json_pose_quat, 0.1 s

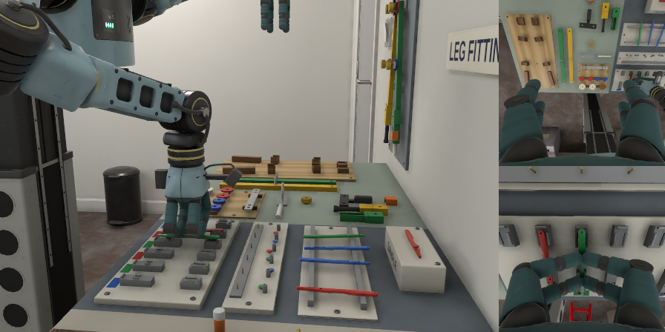R 313 -217 12, 0 0 -100, 0 -100 0, 0, tips 19 -7 109, 19 7 110, -19 7 110, -19 -7 110. L 434 125 382, 0 0 -100, 0 -100 0, 112, tips 19 66 131, 19 -66 131, -19 -66 131, -19 66 131. Base. Camera 515 -957 316, -13 97 -23, 99 13 -1
{"right": {"position": [0.313, -0.217, 0.012], "rotation": [0.002, -1.000, -0.002, -0.001], "gripper": 0.000, "thumb": [0.019, -0.007, 0.109], "index": [0.019, 0.007, 0.110], "middle": [-0.019, 0.007, 0.110], "ring": [-0.019, -0.007, 0.110]}, "left": {"position": [0.434, 0.125, 0.382], "rotation": [0.001, -1.000, 0.000, 0.001], "gripper": 0.112, "thumb": [0.019, 0.066, 0.131], "index": [0.019, -0.066, 0.131], "middle": [-0.019, -0.066, 0.131], "ring": [-0.019, 0.066, 0.131]}, "base": [0.000, 0.000, 0.000]}

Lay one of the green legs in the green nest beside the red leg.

{"right": {"position": [0.312, -0.217, 0.011], "rotation": [0.002, -1.000, 0.003, -0.002], "thumb": [0.019, 0.000, 0.104], "index": [0.019, -0.003, 0.101], "middle": [-0.019, -0.003, 0.102], "ring": [-0.019, 0.003, 0.103]}, "left": {"rotation": [0.001, -1.000, 0.000, 0.000]}}
